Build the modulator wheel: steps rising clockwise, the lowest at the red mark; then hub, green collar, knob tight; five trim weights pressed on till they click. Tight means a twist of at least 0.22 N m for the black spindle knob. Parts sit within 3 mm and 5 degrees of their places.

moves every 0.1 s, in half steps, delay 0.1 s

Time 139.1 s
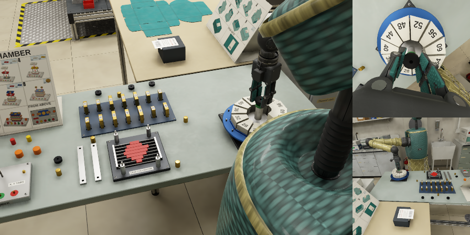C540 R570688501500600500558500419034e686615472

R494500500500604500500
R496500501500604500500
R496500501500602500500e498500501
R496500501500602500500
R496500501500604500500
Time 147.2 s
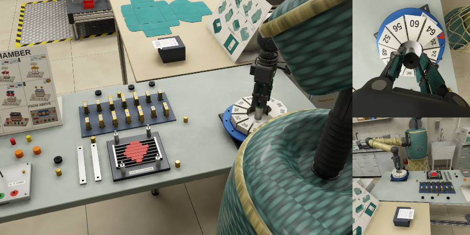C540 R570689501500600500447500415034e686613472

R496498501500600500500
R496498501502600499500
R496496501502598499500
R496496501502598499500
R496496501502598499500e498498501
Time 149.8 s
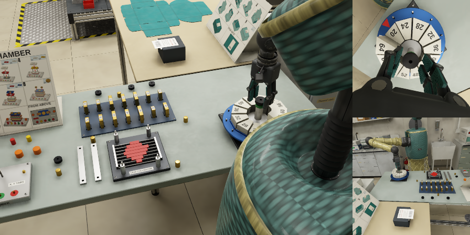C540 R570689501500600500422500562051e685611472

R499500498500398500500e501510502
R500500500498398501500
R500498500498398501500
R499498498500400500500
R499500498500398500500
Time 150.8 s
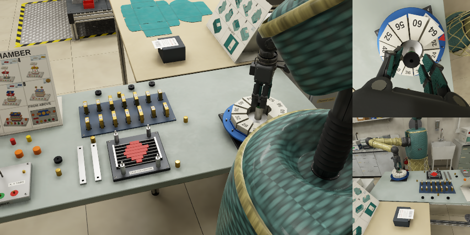C540 R570688501500600500480500402051e685614472

R500500500500400500500
R499498498501398502500
R499498498498398501500
R499498498500400500500
R497500500500400500500
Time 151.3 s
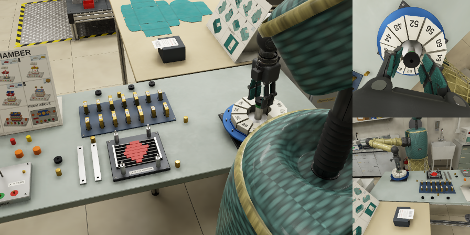C540 R570688501500600500569500428051e686614472

R499500498500398500500
R500498500500398500500e503510500
R500498500498400501500
R500500500498400501500
R499500498500400500500
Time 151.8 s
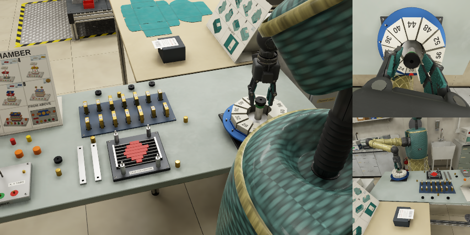C540 R570688501500600500599500516051e686616472

R499500498500398500500
R499500498500406500500
R499500498500428500500
R499500498500454500500
R500500500500478500500
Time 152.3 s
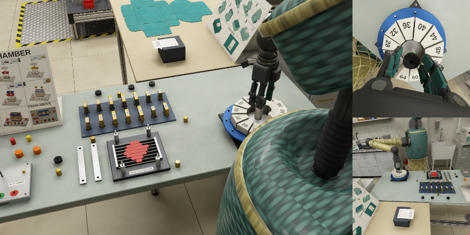C540 R570689501500600500563500578051e686616473

hold
hold
R499500498500502500475
hold
hold
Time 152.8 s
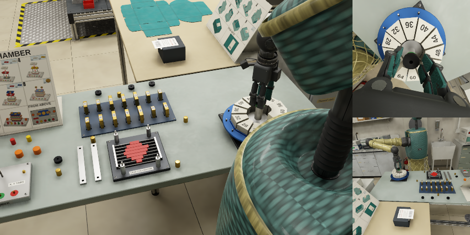C540 R570689501500600500559500581043e686616473

hold
hold
hold
R499498498500542500500
R499498498500584500500e500504500
R499498498500598500500
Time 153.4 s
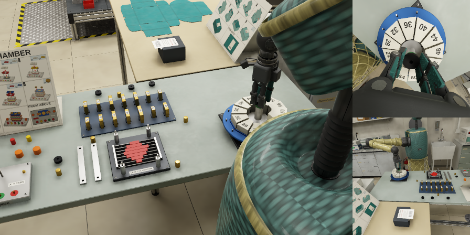C540 R570689501500600500569500572035e686616472

R499498498500600500500
R497498500502600499500
R496498498502598499500
R496498498500598500500
R496498498500598500500
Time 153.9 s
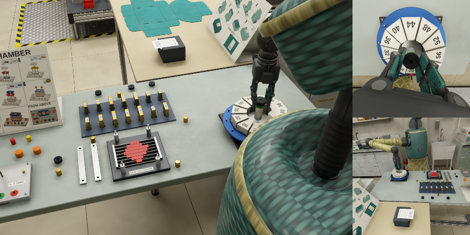C540 R570689501500600500597500477035e686615472

R496498498500598500500e500502500
R496498498500600500500
R496498498500600500500
R496498498500600500500
R496498498500598500500
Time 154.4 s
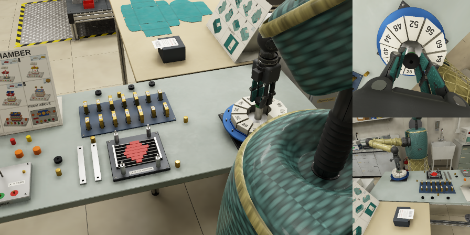C540 R570689501500600500546500411035e686615472

R496498498499598498500
R494498500499600498500e495498504
R494498500500600500500
R494498500500600500500
R496496501500598500500
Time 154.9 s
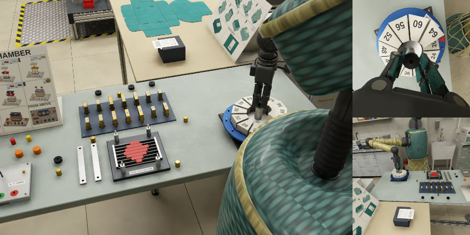C540 R570689501500600500455500411035e686614472

R496496501502598499500
R496496501502600499500
R496496501503600500500e500500500
R496496501502598499500
R496496501502598499500
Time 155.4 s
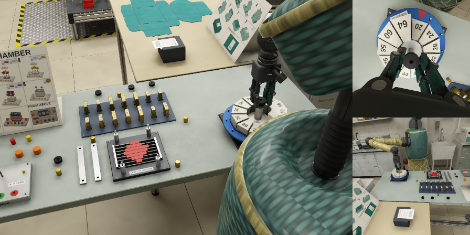C540 R570689501500600499401500485034e686613472

R496496501502600499500
R496496501502598499500
R496496501500598497500
R496496501500600497500e497496503
R496496501500600497500
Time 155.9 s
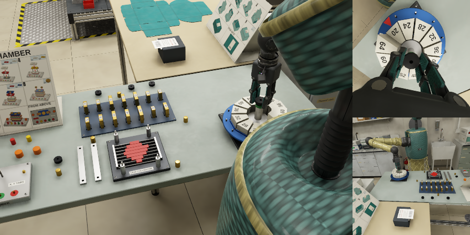C540 R570689501499600500437500578034e686612472

R497496500500580497500
R497496500500540497500
hold
hold
R497496500500498500516
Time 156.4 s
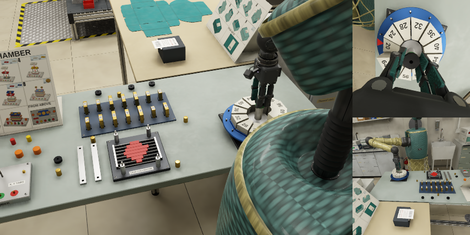C540 R570689501500600500479500598034e685611472

hold
hold
hold
R500500500500496500500
R500500500500462500500
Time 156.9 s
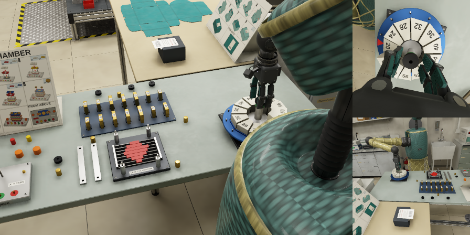C540 R570689501500600500479500598051e685611472

R499500498500422500500
R499500498500402500500
R499498498500398500500
R499498498500400500500e501510502
R499500498500398500500
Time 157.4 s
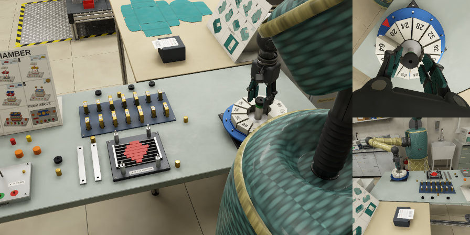C540 R570689501500600500421500562051e685611472

R500500500498400501500
R500498500498400501500
R499498498500400500500
R499500498500400500500
R499500498500398500500
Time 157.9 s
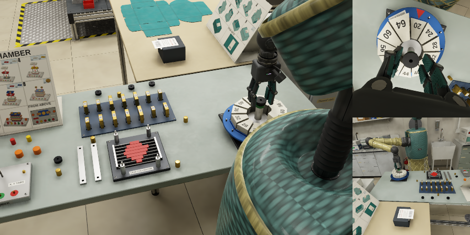C540 R570689501500600500405500470051e685612472

R500500500500400500500e501510502
R500498500500400500500
R499498498498400501500
R499500498498400501500
R499500498500398500500
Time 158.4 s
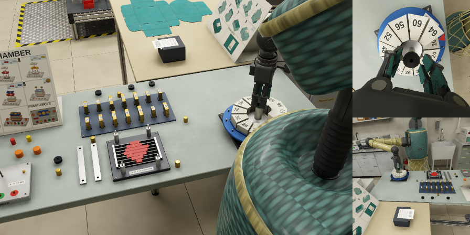C540 R570689501500600500470500404051e685614472

R499500498501400502500
R499500498498400501500
R500498500500398500500
R498498501500400500500e501510502
R499498498500400500500
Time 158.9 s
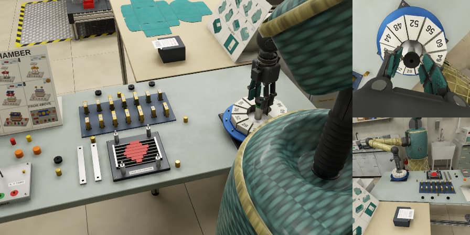C540 R570689501500600500570500428051e686615472

R499500498500400500500
R499500498500398500500
R499500498498400501500
R500498500498400501500
R500498500500398500500
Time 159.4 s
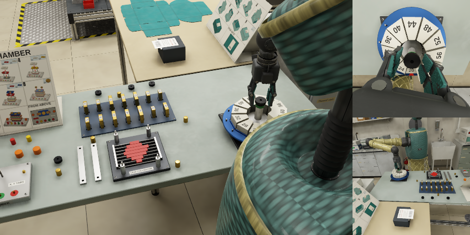C540 R570689501500600500600500507051e686615472

R499500498500400500500
R499500498500416500500
R499500498500442500500
R500500500500468500500
R500500500500488500500
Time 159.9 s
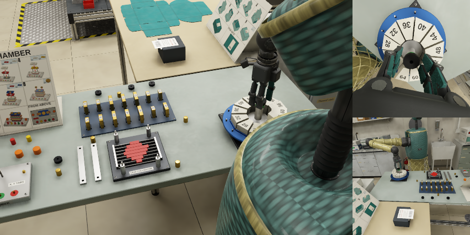C540 R570689501500600500563500578051e686616473

hold
R499500498500500500475
hold
hold
hold
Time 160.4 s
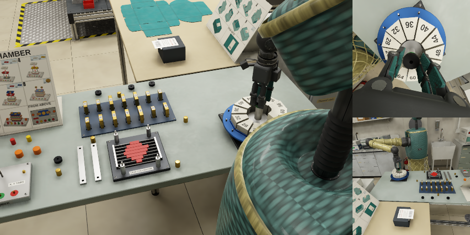C540 R570689501500600500558500581036e686616473

hold
hold
R499498498500544500500e504506499
R499498498500586500500
R499498498502596499500
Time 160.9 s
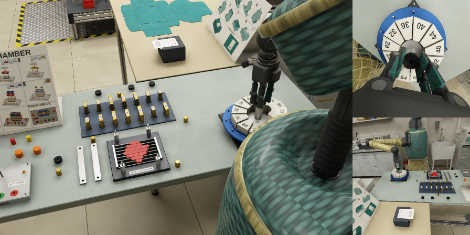C540 R570689501500600500576500566035e686616472

R497498500502598499500
R497498500500600500500
R497498500500600500500
R497498500502598499500e503502500
R496498498502600499500
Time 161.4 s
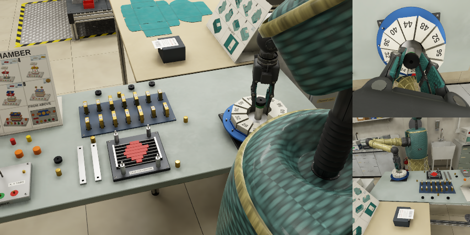C540 R570689501500600500597500477035e686615472

R496498498500600500500
R496498498500600500500
R496498498500600500500
R496498498500600500500
R496498498499598498500
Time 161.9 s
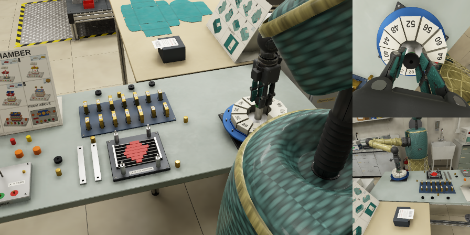C540 R570689501500600500538500407035e686615472

R496498498499600498500
R494498500500598500500e498498501
R494498500500598500500
R494498500500600500500
R496498501500600500500
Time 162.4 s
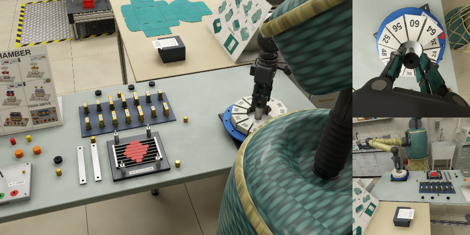C540 R570689501500600500439500421035e686613472

R496496501502600499500e498500501
R496496501502600499500
R496496501502598499500
R496496501502598499500
R496496501502600499500
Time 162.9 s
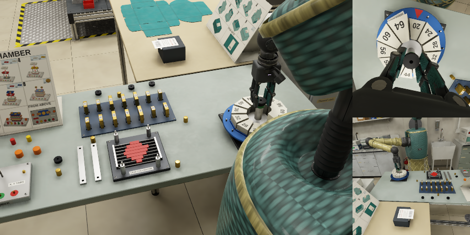C540 R570689501500600499400500494035e686613472

R496496501502600499500
R496496501500598497500
R496496501500598497500e495496504
R496496501500600497500
R497496500500600497500
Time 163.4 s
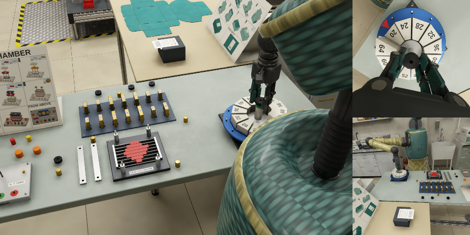C540 R570689501499600500437500578035e686612472

R497496500500580497500
R497496500500540497500
hold
hold
R497496500500500500516
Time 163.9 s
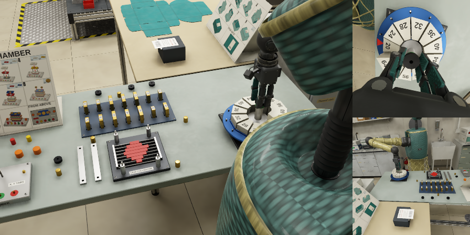C540 R570689501500600500479500598035e685611472

hold
hold
hold
R500500500500494500500
R500500500500460500500
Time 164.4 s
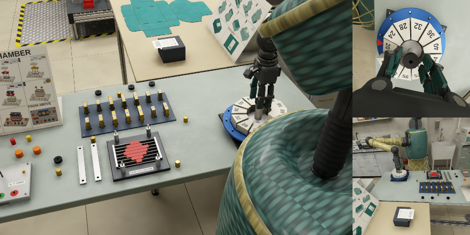C540 R570689501500600500479500598051e685611472

R499500498500422500500
R499498498500404500500
R499498498500398500500e503508500
R499500498500398500500
R500500500500400500500
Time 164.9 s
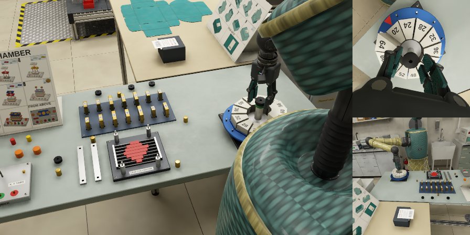C540 R570689501500600500416500554051e685612472

R498498501500400500500
R499498498500400500500
R499500498498398501500e503508500
R499500498498400501500
R500500500500400500500
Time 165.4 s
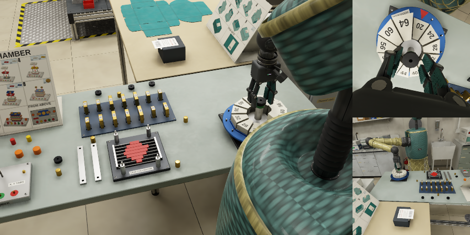C540 R570689501500600500412500453051e685613472

R499498498500398500500
R499498498500398500500
R499498498500400500500e501510502
R500500500500400500500
R500502500500400500500
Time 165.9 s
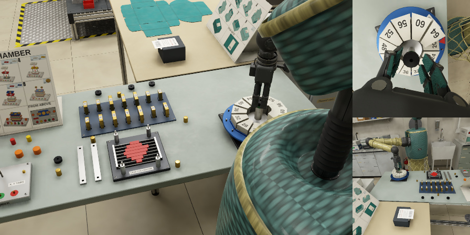C540 R570689501500600500480500402051e685614472

R499498498498398501500
R499498498498398501500
R499498498500398500500
R500500500500400500500
R499500498500400500500
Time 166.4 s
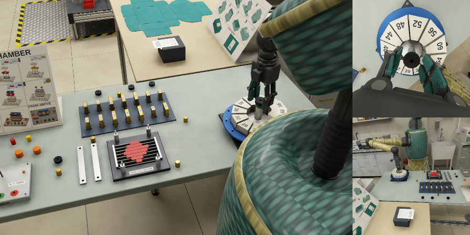C540 R570689501500600500570500428051e685614472

R499500498500400500500
R499498498498398501500e503510500
R500498500498398501500
R500500500500400500500
R497500500501400502500
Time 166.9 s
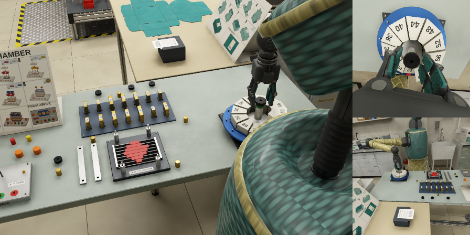C540 R570689501500600500599500516051e686616472

R499500498500398500500
R499500498500416500500
R499500498500442500500
R500500500500466500500
hold
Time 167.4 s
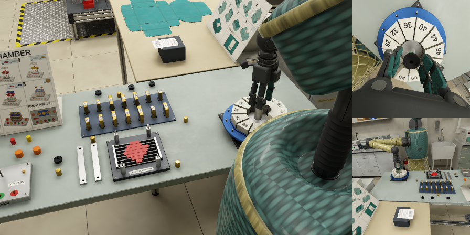C540 R570689501500600500561500579051e686616473

hold
R499500498500500500475
hold
hold
hold
